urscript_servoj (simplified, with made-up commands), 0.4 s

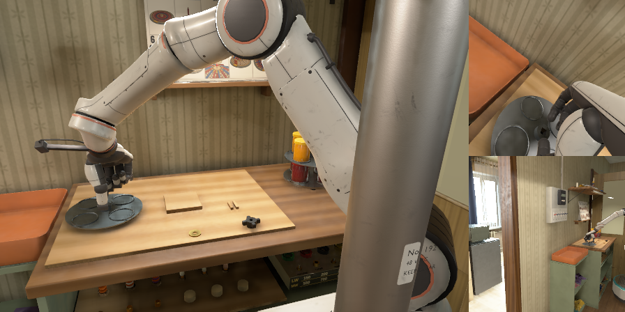R joints -43 31 91 -54 45 62, 620 423 44, 0 0 -100, 100 -2 0, 21, tips 24 37 155, 24 96 156, 9 61 106, -14 58 93, -30 55 84. Torso joints 469. Base. Camera -219 321 443, 90 -28 -32, -30 -96 1
servoj([-0.7590, 0.5325, 1.5831, -0.9493, 0.7798, 1.0883])
rq_move(216)
set_thumb([0.024, 0.037, 0.155])
set_index([0.024, 0.096, 0.156])
set_middle([0.009, 0.061, 0.106])
set_ring([-0.014, 0.058, 0.093])
set_little([-0.030, 0.055, 0.084])
set_torso([0.469])
set_base([0.000, 0.000, 0.0000])

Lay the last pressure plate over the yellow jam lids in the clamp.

servoj([-0.7577, 0.5642, 1.5859, -0.9641, 0.7553, 1.1243])
set_thumb([0.023, 0.037, 0.155])
set_index([0.023, 0.097, 0.156])
set_middle([0.009, 0.062, 0.105])
